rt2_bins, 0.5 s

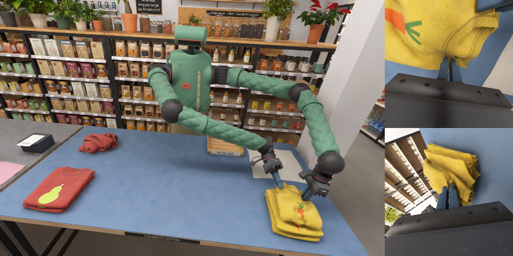R 893 317 78, 84 7 -54, -54 16 -83, 4. L 951 411 59, -4 -13 -99, -96 28 0, 6. Base. Camera 1421 -214 711, -86 16 -49, 16 99 5

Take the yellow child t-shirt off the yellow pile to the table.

0 142 124 134 134 152 128 242 135 126 138 124 117 128 238 128 128 128
